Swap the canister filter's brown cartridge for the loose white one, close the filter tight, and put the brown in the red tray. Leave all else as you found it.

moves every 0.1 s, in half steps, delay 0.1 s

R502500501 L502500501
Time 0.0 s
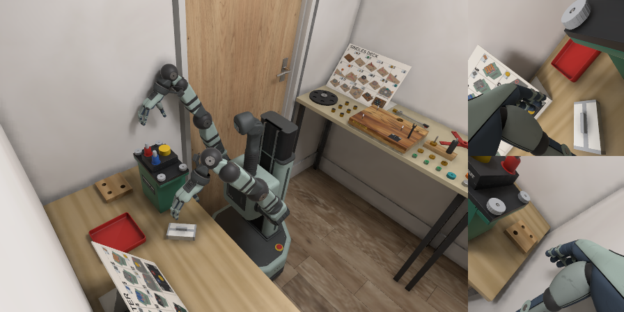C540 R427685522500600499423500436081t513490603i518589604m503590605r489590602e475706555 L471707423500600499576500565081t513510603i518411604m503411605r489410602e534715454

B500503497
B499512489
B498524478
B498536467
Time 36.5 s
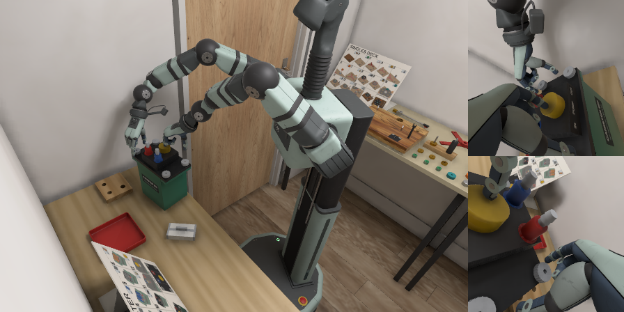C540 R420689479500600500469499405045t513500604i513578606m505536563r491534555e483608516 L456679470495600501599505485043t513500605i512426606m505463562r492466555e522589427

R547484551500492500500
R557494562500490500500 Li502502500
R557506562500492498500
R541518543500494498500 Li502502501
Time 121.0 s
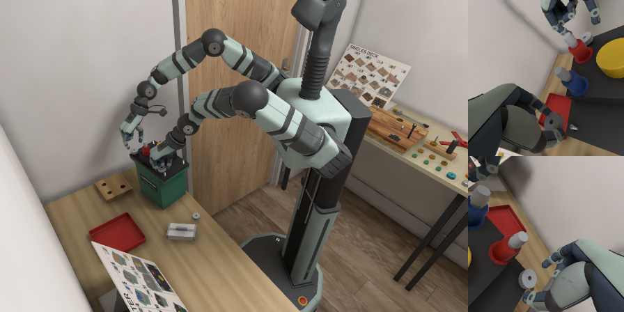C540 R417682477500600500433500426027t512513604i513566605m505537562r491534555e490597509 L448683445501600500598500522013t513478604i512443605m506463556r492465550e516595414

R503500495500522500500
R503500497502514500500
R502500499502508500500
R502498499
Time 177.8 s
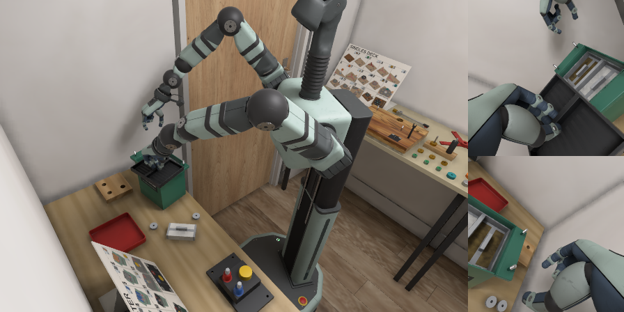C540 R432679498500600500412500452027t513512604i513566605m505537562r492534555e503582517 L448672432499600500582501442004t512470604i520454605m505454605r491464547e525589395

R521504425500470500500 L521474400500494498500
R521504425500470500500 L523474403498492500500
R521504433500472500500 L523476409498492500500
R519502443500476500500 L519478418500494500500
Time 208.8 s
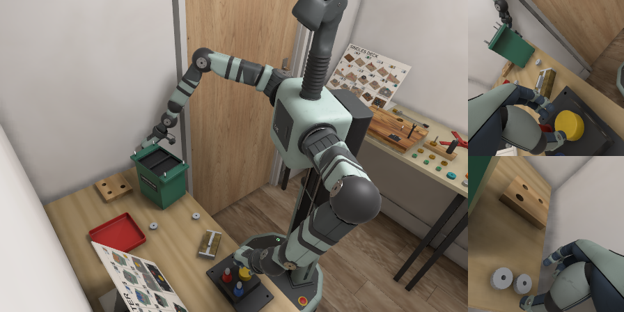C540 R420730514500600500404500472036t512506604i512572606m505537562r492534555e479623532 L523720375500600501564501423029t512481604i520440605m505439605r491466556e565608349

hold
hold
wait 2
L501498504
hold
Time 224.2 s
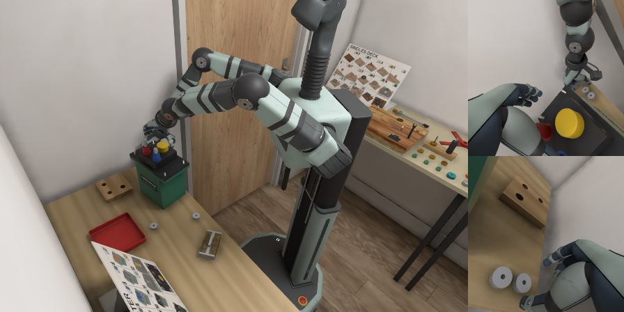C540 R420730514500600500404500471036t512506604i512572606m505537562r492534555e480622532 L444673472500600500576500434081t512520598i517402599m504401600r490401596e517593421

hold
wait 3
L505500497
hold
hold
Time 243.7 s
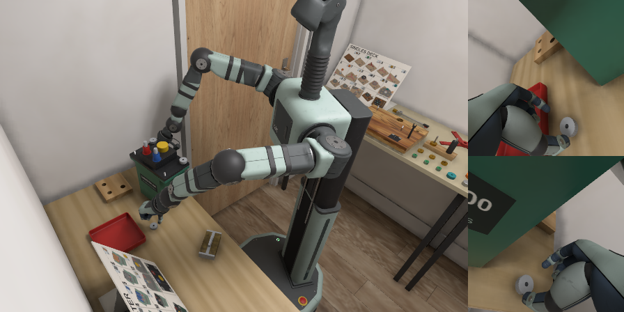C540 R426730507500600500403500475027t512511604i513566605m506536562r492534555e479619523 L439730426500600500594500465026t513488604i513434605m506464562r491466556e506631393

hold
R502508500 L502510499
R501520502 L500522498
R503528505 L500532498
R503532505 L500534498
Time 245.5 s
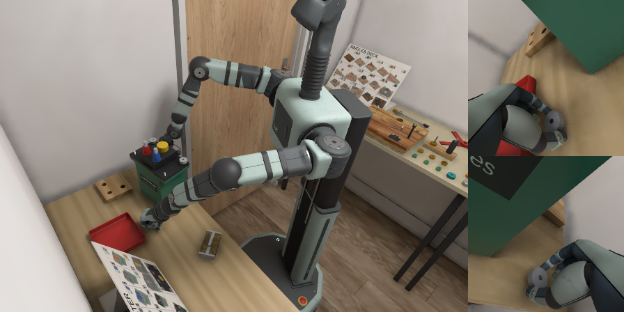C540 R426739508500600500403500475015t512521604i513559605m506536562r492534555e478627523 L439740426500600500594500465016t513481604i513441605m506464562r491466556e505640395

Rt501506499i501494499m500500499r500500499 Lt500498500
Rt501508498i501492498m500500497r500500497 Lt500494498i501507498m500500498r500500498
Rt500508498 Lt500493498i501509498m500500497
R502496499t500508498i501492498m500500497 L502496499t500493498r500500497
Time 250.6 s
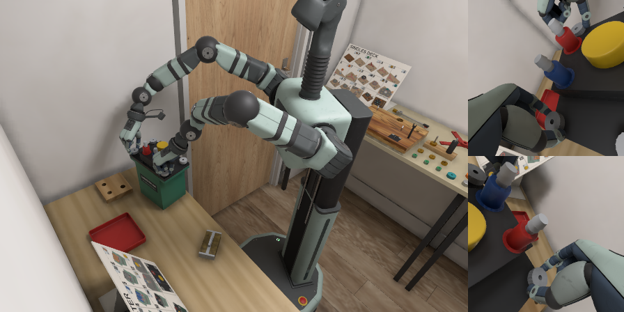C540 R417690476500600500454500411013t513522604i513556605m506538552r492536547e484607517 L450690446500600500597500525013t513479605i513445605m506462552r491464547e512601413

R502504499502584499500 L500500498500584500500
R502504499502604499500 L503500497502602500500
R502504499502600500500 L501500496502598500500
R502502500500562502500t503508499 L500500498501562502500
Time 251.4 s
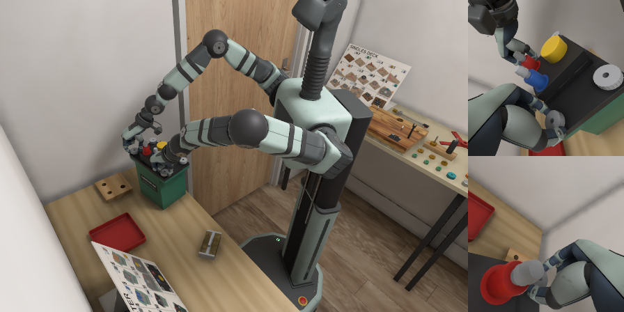C540 R417690476500600500404500472013t513521604i513555605m506538552r492536547e491597505 L450690446499600500585501448013t516478604i513444605m506462552r491464547e515602394

hold
R502500500
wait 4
L500500500500502500500
Ri500494499 Lt497493498
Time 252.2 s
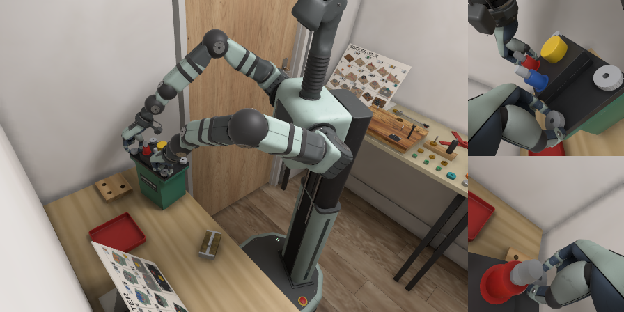C540 R417689476500600500404500471013t513521604i513555605m506538552r492536547e492597505 L450690446500600500585501448013t515478604i513444605m506462552r491464547e515602394

Rt501504499i500497499 L502500499500500500500t499496499i501504499
R502502499t500499500i500499500 L502498499t500499500i500499500
Ri501500500 Lt500501500
Rt500499500i500501500 L500496500t500501500i500499500
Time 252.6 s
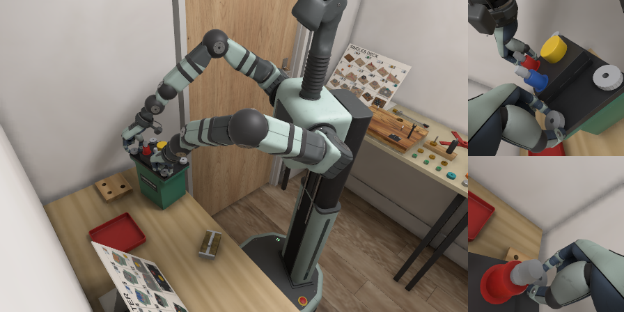C540 R417690476500600500404500471014t513521604i513556605m506538552r492536547e492597505 L450690446500600500585500448013t515479604i513444605m506462552r491464547e515602394

R502490500t500499500i500501500 L502496500t500501500
R504476501t500498500i500502500 L504496501500498500500t500501500i500498500
R507464506500494500500t500494500i500505500m500500501r500500501 L506496501500492500500t500505500i500495500m500500501r500500501
R513458514500482500500t500492500i500509500m500499504r500499504 L508496502500486500500t499509500i500491500m500501504r500501504
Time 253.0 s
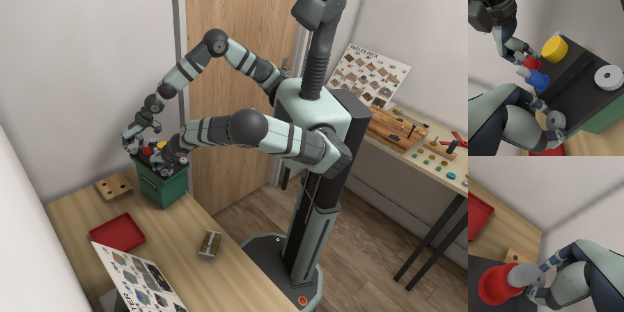C540 R417688476500600500404500472016t513519604i513557605m506538552r492536547e492595505 L449690446500600500586500448016t515481605i513442605m506462552r491464547e515602394

R519466521500472500500t500490500i500512500m500499505r500498506 L508498502500482500500t498511500i499489500m500501505r500503505
R520478526500466500500t500489500i500513500m500500505r500498506 L508500502500482500500t498511500i499488500m500500505r500502506
R521486530500464500500t500489500i500512500m499500505r500499505 L508500502500482500500t499511500i500488500m500500505
R522486528500464500500t500491500i499509500m499500504 L506500501500480500500t499509500i500491500m500500505r500500503
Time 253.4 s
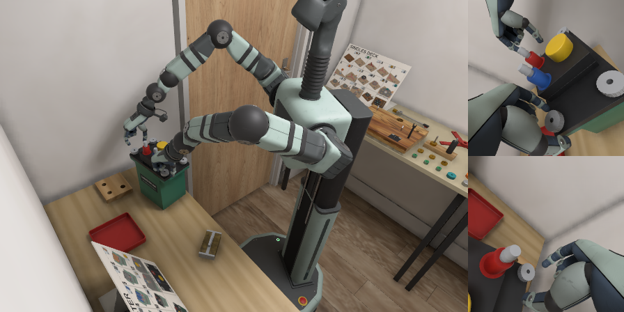C540 R420681480500600500411500454032t513509605i513570605m506537557r492534552e495590512 L451690446500600500591500459032t513491605i512431605m506463557r491466552e515601396

R522486526500464500500m500499504 L506500500500480500500m500501504r500500502
R522486526500464500500i500502500 L509500498500482500500
R522486526500464500500 L509498498500482502500
R522486526500464498500 L508498500500480500500
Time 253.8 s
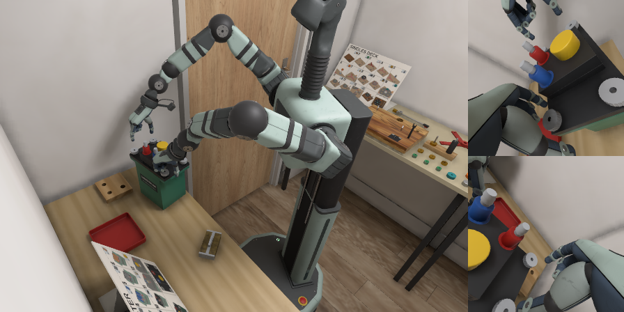C540 R424678486500600500427500431045t512500605i512578605m505537562r492534555e496589521 L451690446500600500596500473044t512500605i512422606m506463562r491466555e515600399

R524486520500464498500 L508498502500480500500
R523488514500464500500 L506500500500482500500
R523492508500464500500 L507500498498482500500
R523494500500464500500 L507500498498482500500
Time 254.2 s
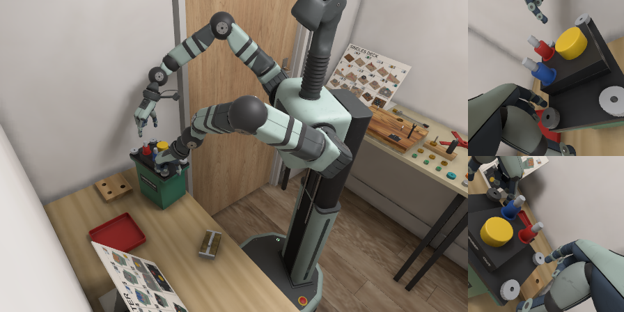C540 R429676491500600500449500414045t513500605i513578605m506537562r492534555e496589527 L453690447500600501599500488045t512500605i512422606m506463562r491466555e515599403

R524494494500464500500 L506498500500488502500
R524494487500464498500 L504500499500494500500
R525496484500464498500
R525496484500464500500
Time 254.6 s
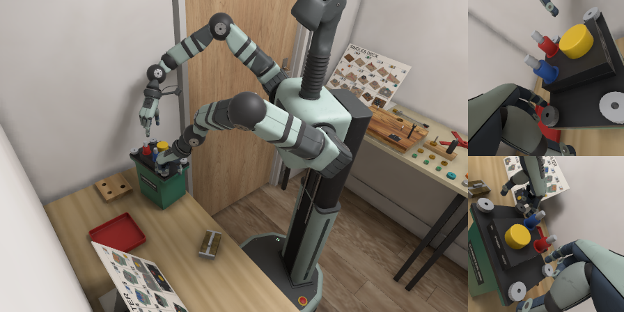C540 R434675490500600500478500402045t513500605i513578605m506537562r492534555e494591528 L453690447500600500600500497045t512500605i512422606m506463562r491466555e515598406

R525496484500464500500
R525496484500464500500
R525498484500464500500
R525500484500464500500
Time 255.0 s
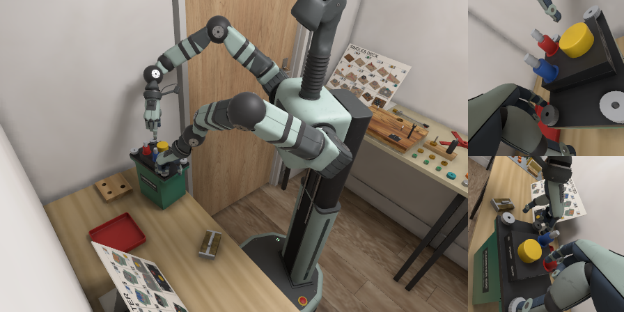C540 R438674487500600500503500400045t513500605i513578605m506537562r492534555e493593527 L453690447500600500600500497045t512500605i512422606m506463562r491466555e515598406

R520510486500472500500
R515524491500482500500
R509528498 L504500499
R503524503500498500500
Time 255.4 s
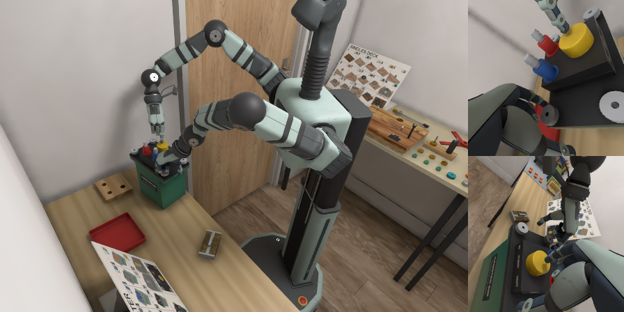C540 R442677484500600500524500403045t513500605i513578605m506537562r492534555e490596525 L453690447500600500600500497045t512500605i512422606m506463562r491466555e515598406

R502524507
R500532506
R499534504
Ri501496501
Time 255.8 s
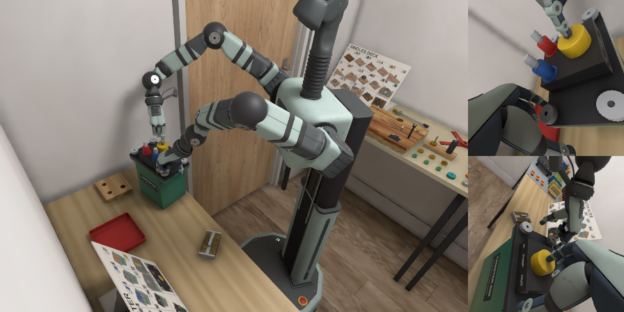C540 R442679485499600497526498403047t513500605i511582604m506537562r492534555e489598526 L454690447500600500600500497045t512500605i512422606m506463562r491466555e514598406

Ri502494502
Ri502492502
Ri502491502
Ri501490502
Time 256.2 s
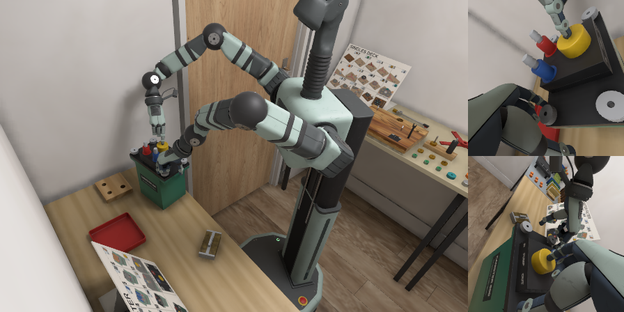C540 R442679485499600495526496403048t513500605i512583604m506537562r492534555e488599527 L454690447500600500600500497045t512500605i512422606m506463562r491466555e514599406

Ri501490502 L497500495
Ri501489502 L495500495
hold
Ri502488502
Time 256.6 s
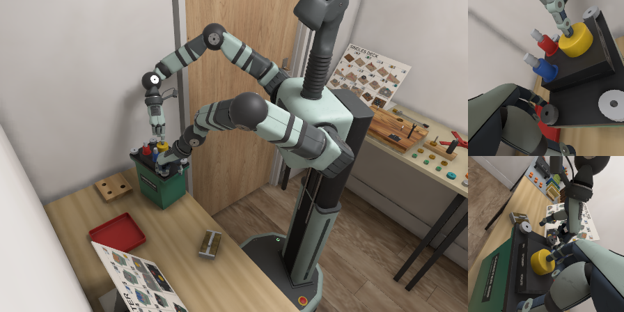C540 R442679485499600495526495404047t513500605i512582605m506537562r492534555e488599528 L453690446500600500600500497045t512500605i512422606m506463562r491466555e514599406

hold
Ri502488502
Ri502487502 L502500500
L515500512
Ri501487502 L529500524
Ri501486502 L537502518
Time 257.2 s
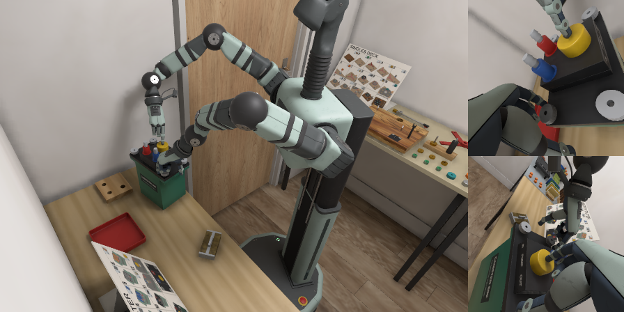C540 R442679485499600495526495404046t513500605i513581605m506537562r492534555e488599528 L455690448500600500600500497045t512500605i512422606m506463562r491466555e514598406

L539502502500500500500
L534502482i500505501
Ri501484501 L523502465i499506501e509496465
L501502455i498506501
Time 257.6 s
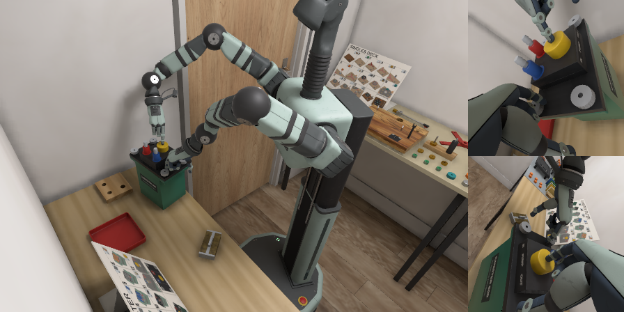C540 R442679485499600495526495404047t513500605i512582605m506537562r492534555e488599527 L463690450499600500600501497047t512500605i514418605m506463562r491466555e516596407

Ri502483501 L481502454
Ri502484501 L467502475i499499499
Ri502485501 L462502497i499497499
L466500518i500496499
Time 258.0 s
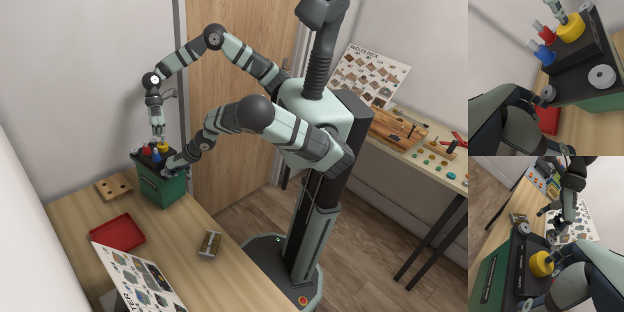C540 R442678484499600495526496404045t513500605i512578605m506537562r492534555e488599527 L461690442500600500600500497043t512500605i512425606m506463562r491466555e517597401

Ri502487501 L477500533
L498502541i501497500
L515502537
L529500524i502502501
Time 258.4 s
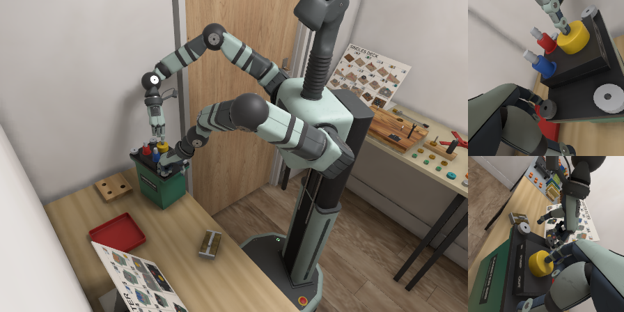C540 R442679484499600495526495404045t513500605i513578605m506537562r492534555e488599527 L456690447500600500600500498046t512500605i511418604m506463562r491466555e514598406

L536500505i502505501
L533502484i501507502
R503532505 L525502465i500509501
L505502456i499508501
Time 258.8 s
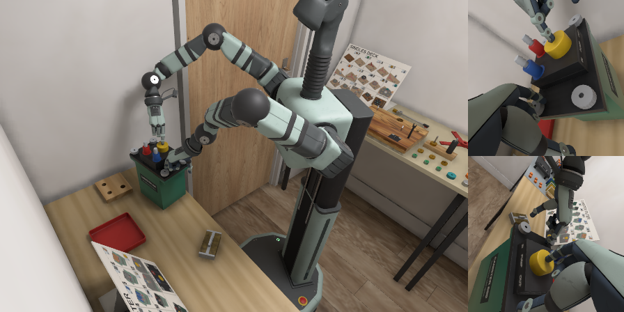C540 R442679485499600495526495404046t513500605i513580605m506537562r492534555e488599527 L462690450499600500600501497047t512500605i515417605m506463562r491466555e516596406

Ri502483502 L483502454i496505500
L467502475i498500500
L460502494i497495500
L467502516i499495499
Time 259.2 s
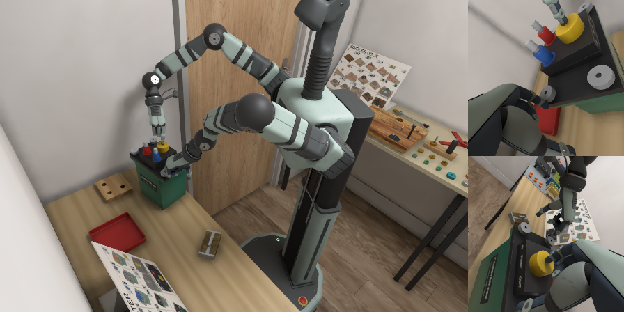C540 R442678484499600495526496403045t513500605i512578606m506537562r492534555e488599527 L461690442500600500600500497042t512500605i513427606m506463562r491466555e517597401

L477500533i500493499
Ri502486500 L496500542i501494499
Ri501487500 L514500541i502497500
L529500524i503500500e500498506
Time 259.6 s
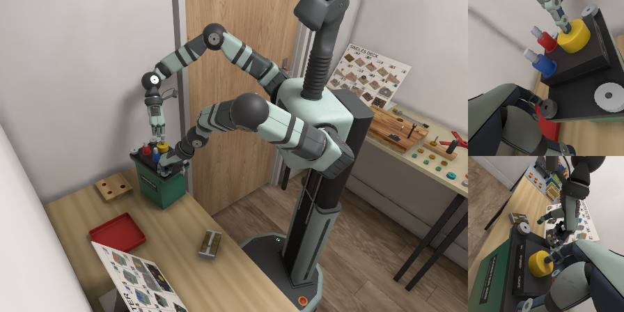C540 R442678484499600495526495404045t513500605i513578606m506537562r492534555e489599527 L456691447500600500600500498046t512500605i510419605m506463562r491466555e515598406

L537502507i503504501
L535502484i502506501
L525500467i500508502
L505502456i499508502
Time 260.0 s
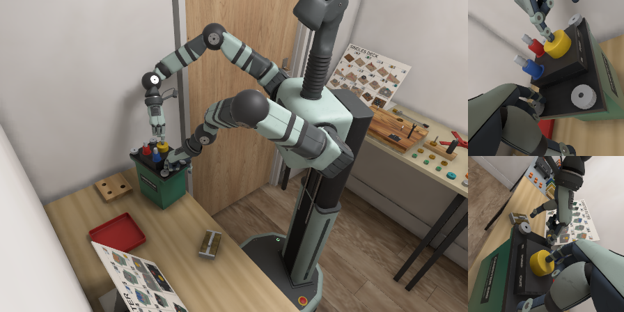C540 R442679485499600495526495404046t512500605i512580605m506537562r492534555e489599527 L462691450499600500600501497048t512500605i516416604m506463562r491466555e515597406

Ri503483502 L483502454i497505501
L467502469i497500500
Ri503483502 L459502492i497496499
L465502516i496493498
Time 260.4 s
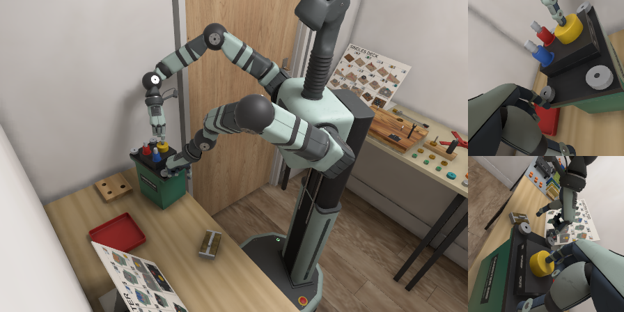C540 R442679484499600495526496403045t513500605i512578605m506537562r492534555e488599527 L461691442500600500600500497041t512500605i515430607m506463562r491466555e516597400

L477502535i497491498
Ri502487501 L496502542i499492499
L514500541i501495499
L529500526i502500500
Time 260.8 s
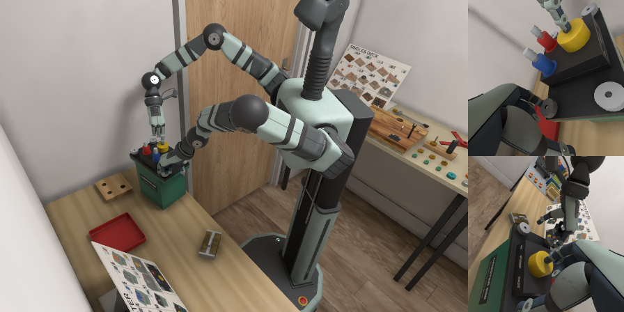C540 R442678484499600495526495404045t513500605i513577606m506537562r492534555e488599527 L456691446500600500600500498046t512500605i509419604m506463562r491466555e514599405

L537500507i503503501
Ri501485500 L534500486i502507502
L525500467i501510502
L505502454i498511502
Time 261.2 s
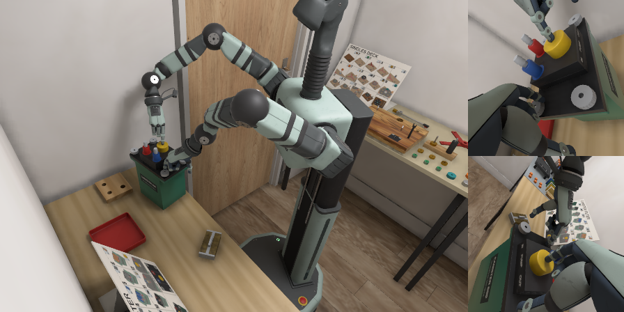C540 R442679485499600495526495404046t512500605i513580605m506537562r492534555e489599527 L462691450500600500600500497049t512500605i515413604m506463562r491466555e515597406

L486504451i496509501
Ri503482501 L468504465
L457502489i496496500
Ri503484501 L457502516i497494500
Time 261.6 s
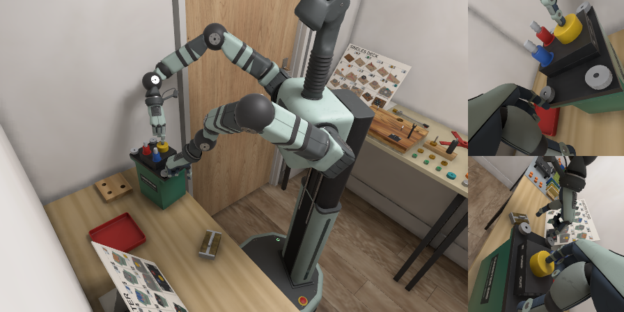C540 R442679484499600495526496403045t512500605i512578605m506537562r492534555e488599527 L461691442500600500600500497041t512500605i514429606m506463562r491466555e517597401

Ri503486501 L461502531i498493499
L477502525i500496499
Ri502486502 Li501498500
hold
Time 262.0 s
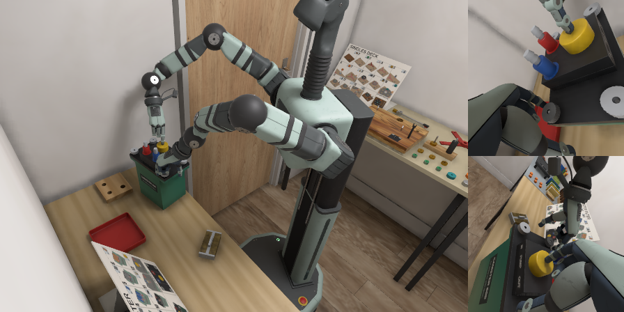C540 R442679484499600495526495404045t513500605i513579605m506537562r492534555e489599527 L453691446500600500600500497045t512500605i511422605m506463562r491466555e514600405

Li501500500
hold
hold
L498502501
hold
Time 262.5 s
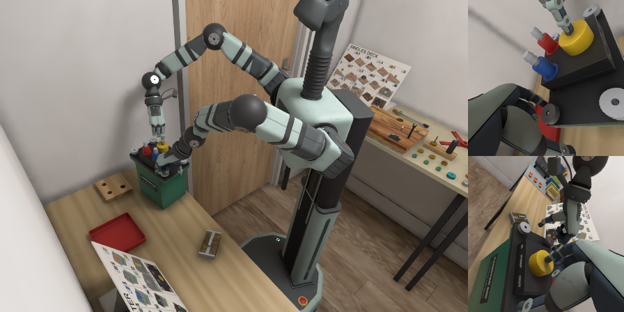C540 R442679484499600495526495403045t513500605i513579606m506537562r492534555e489599527 L453691446500600500600500497045t512500605i512422605m506463562r491466555e514599405

hold
hold
L516502517
L532502529e499498512
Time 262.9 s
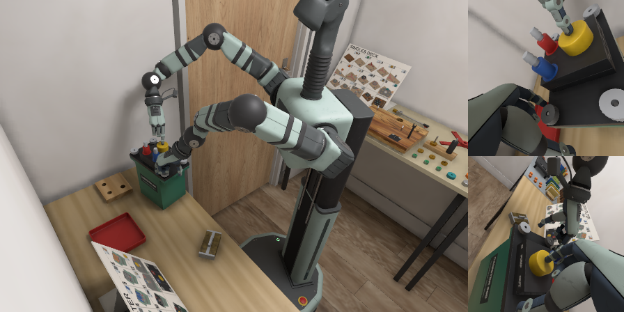C540 R442678484499600495526495403045t513500605i513579606m506537562r492534555e489599527 L455691448500600500600500497045t512500605i512421605m506463562r491466555e514599406

Ri501485501 L538500522
L538502505
Ri501484500 L531502483i500503501
L521502466
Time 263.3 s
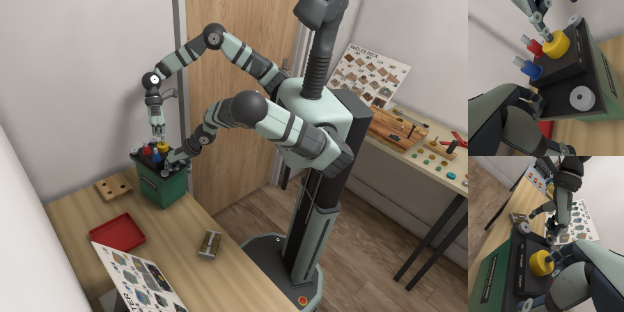C540 R442679484499600495526495404046t513500605i512579606m506537562r492534555e489599527 L462691450500600500600500497046t512500605i513420605m506463562r491466555e514598407

L500502459i499502500
L480502458
Ri503483501 L465500477i498498499
L456500495i498495499
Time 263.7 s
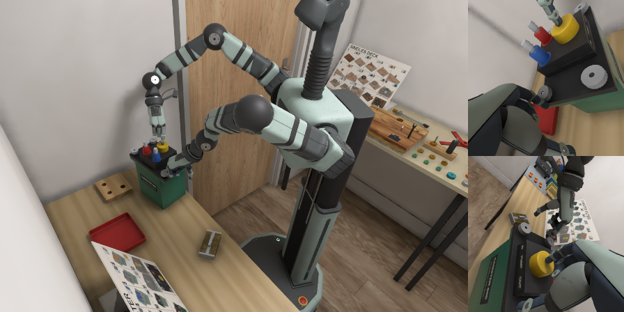C540 R442679484499600495526496403045t513500605i512578605m506537562r492534555e488599527 L462691442500600500600500497042t512500605i513427606m506463562r491466555e516597401

Ri503485501 L454502519i499493499
Ri502486501 L461502533i500493499
L477500525i501496500
Li501500500
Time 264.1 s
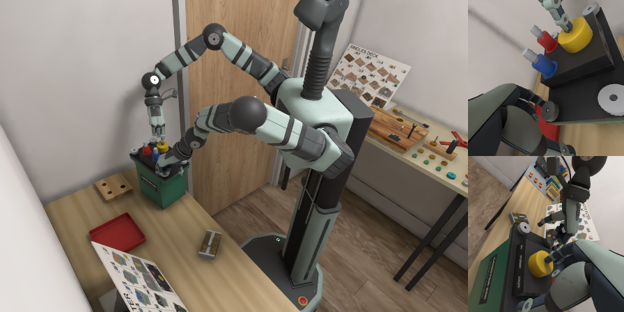C540 R442679484499600495526495404045t513500605i513578605m506537562r492534555e488599527 L454691446500600500600500497045t512500605i511420605m506463562r491466555e514600404

Ri502485502
hold
hold
Ri502485501 L498502500
L506502508
